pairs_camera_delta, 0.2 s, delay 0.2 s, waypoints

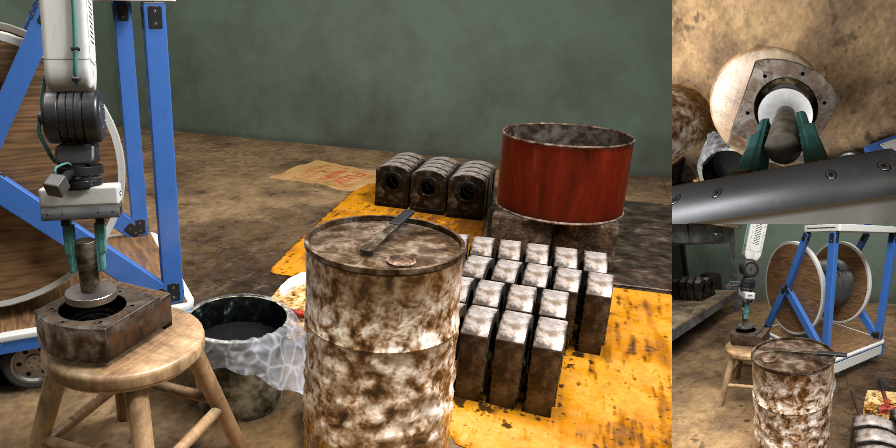R -383 61 1025, 2 98 19, -98 6 -20, 30. Camera 807, 2 -95 -32

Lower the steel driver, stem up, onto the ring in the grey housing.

position x=+0 y=+14 z=+4 grip=-29
